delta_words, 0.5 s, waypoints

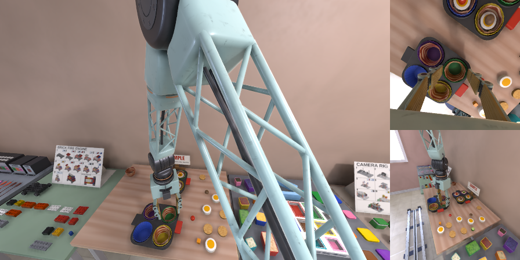R -137 679 429, 0 100 0, 95 0 32, 83. Base. Camera 1597, 0 44 90, 100 0 0

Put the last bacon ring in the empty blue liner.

R left 10 up 19 away 10 tipaway 0
